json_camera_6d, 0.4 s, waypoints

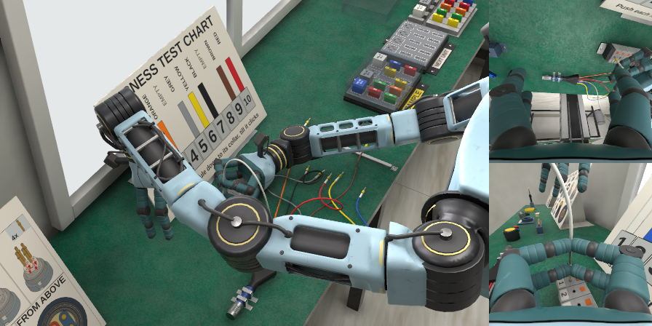R -52 61 1408, -75 46 -49, -67 -53 53, 0, tips 19 -5 109, 19 6 109, -19 5 108, -19 -6 109. L -129 75 1275, 32 70 64, 33 -71 62, 112, tips 19 66 131, 19 -66 131, -19 -66 131, -19 66 131. Base. Camera 1121, 1 -71 -70
{"right": {"position": [-0.052, 0.061, 1.408], "rotation": [0.015, -0.716, -0.698, -0.666, -0.528, 0.527], "gripper": 0.000, "thumb": [0.019, -0.005, 0.109], "index": [0.019, 0.006, 0.109], "middle": [-0.019, 0.005, 0.108], "ring": [-0.019, -0.006, 0.109]}, "left": {"position": [-0.129, 0.075, 1.275], "rotation": [-0.887, -0.014, 0.462, 0.332, -0.713, 0.617], "gripper": 0.112, "thumb": [0.019, 0.066, 0.131], "index": [0.019, -0.066, 0.131], "middle": [-0.019, -0.066, 0.131], "ring": [-0.019, 0.066, 0.131]}, "base": [0.000, 0.000, 0.000]}

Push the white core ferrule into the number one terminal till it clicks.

{"right": {"position": [-0.052, 0.062, 1.408], "rotation": [0.012, -0.711, -0.703, -0.667, -0.530, 0.525], "gripper": 0.000, "thumb": [0.019, 0.008, 0.098], "index": [0.019, -0.013, 0.090], "middle": [-0.019, -0.010, 0.093], "ring": [-0.019, 0.011, 0.092]}, "left": {"position": [-0.128, 0.074, 1.275], "rotation": [-0.886, -0.016, 0.463, 0.334, -0.715, 0.614], "gripper": 0.112, "thumb": [0.019, 0.066, 0.131], "index": [0.019, -0.066, 0.131], "middle": [-0.019, -0.066, 0.131], "ring": [-0.019, 0.066, 0.131]}, "base": [0.000, 0.000, 0.000]}
